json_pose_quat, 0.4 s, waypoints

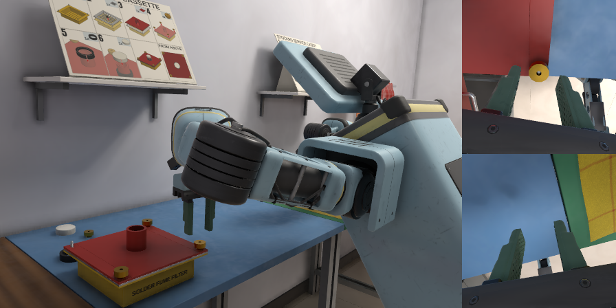R 397 -199 91, 0 -1 -100, -9 -100 1, 35. L 348 387 121, 0 1 -100, -18 -98 -1, 42. Base. Camera -242 947 410, 66 -74 -15, -74 -67 4
{"right": {"position": [0.397, -0.199, 0.091], "rotation": [0.004, 0.999, -0.043, -0.002], "gripper": 0.035}, "left": {"position": [0.348, 0.387, 0.121], "rotation": [0.004, -0.996, 0.089, 0.002], "gripper": 0.042}, "base": [0.000, 0.000, 0.000]}

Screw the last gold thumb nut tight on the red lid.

{"right": {"position": [0.397, -0.199, 0.090]}, "base": [0.004, 0.013, -0.058]}
